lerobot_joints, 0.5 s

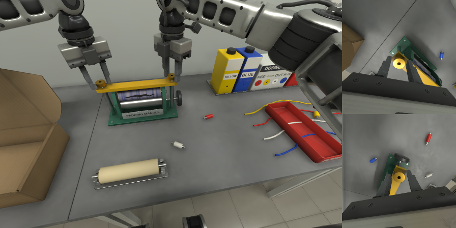R joints 97 15 -84 65 -87 100 -77, 535 -72 159, 0 0 -100, -79 -61 0, 41. L joints 106 30 -99 75 104 -92 76, 527 164 158, 0 0 -100, 52 -86 0, 41. Torso joints 329. Base. Head -8 46. Camera 120 -11 403, 69 -10 -72, -14 -99 0
{"right_j1.pos": 96.8, "right_j2.pos": 14.8, "right_j3.pos": -84.3, "right_j4.pos": 64.9, "right_j5.pos": -86.9, "right_j6.pos": 99.6, "right_j7.pos": -76.7, "right_grip.pos": 37, "left_j1.pos": 105.7, "left_j2.pos": 29.8, "left_j3.pos": -99.2, "left_j4.pos": 75.4, "left_j5.pos": 103.5, "left_j6.pos": -92.2, "left_j7.pos": 75.9, "left_grip.pos": 37, "t1.pos": 328.6, "forward.pos": 0.0, "left.pos": 0.0, "turn_left.pos": 0.0, "pan.pos": -7.9, "tilt.pos": 46.0}

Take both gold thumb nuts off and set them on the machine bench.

{"right_j1.pos": 97.1, "right_j2.pos": 14.8, "right_j3.pos": -84.7, "right_j4.pos": 64.9, "right_j5.pos": -86.6, "right_j6.pos": 99.3, "right_j7.pos": -39.9, "right_grip.pos": 8, "left_j1.pos": 104.4, "left_j2.pos": 30.0, "left_j3.pos": -97.1, "left_j4.pos": 75.3, "left_j5.pos": 102.2, "left_j6.pos": -93.4, "left_j7.pos": 39.1, "left_grip.pos": 13, "t1.pos": 328.7, "forward.pos": 0.0, "left.pos": 0.0, "turn_left.pos": 0.0, "pan.pos": -8.0, "tilt.pos": 46.0}
